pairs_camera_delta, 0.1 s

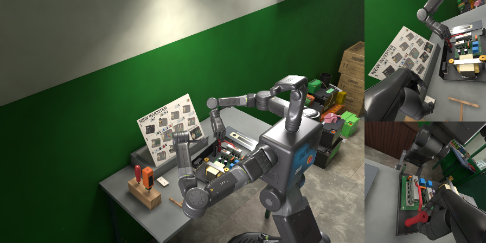R 230 105 2052, 1 82 58, 33 54 -77, 12, tips 15 28 124, 15 65 125, 6 43 74, -10 40 66, -22 39 59. L 11 174 1670, 1 82 58, 0 58 -82, 19, tips 15 -23 124, 15 -71 125, 6 -43 74, -10 -40 66, -22 -39 59. Base. Camera 1375, -1 -82 -57

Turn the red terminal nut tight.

R: position x=+0 y=+0 z=+0 rotation rx=-0.1 ry=+5.5 rz=+4.0 grip=-12 thumb thumb_x=+1 thumb_y=+14 thumb_z=-4 index index_x=+2 index_y=-15 index_z=-5 middle middle_x=+0 middle_y=+0 middle_z=-3 ring ring_x=+0 ring_y=+0 ring_z=-3 little little_x=+1 little_y=+0 little_z=-2 | L: position x=+0 y=+0 z=+0 grip=+1 thumb thumb_x=+0 thumb_y=+0 thumb_z=+0 index index_x=+0 index_y=+0 index_z=+0 middle middle_x=+0 middle_y=-1 middle_z=+0 ring ring_x=+0 ring_y=+0 ring_z=+0 little little_x=+0 little_y=+0 little_z=+1 | base forward=+0 left=+0 turn_left=+0.0
